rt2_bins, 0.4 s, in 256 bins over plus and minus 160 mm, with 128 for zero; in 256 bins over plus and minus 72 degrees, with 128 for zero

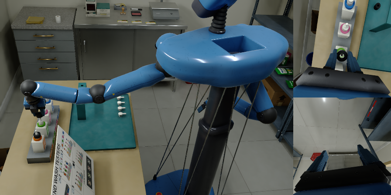R 211 -215 18, 52 0 -85, 0 100 0, 94. L 313 819 197, 32 -11 -94, -30 -95 1, 33. Base. Camera -945 868 1160, 72 -39 -58, -43 -90 7

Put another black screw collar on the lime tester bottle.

0 128 128 128 128 128 128 0 127 128 126 128 128 128 255 128 128 128
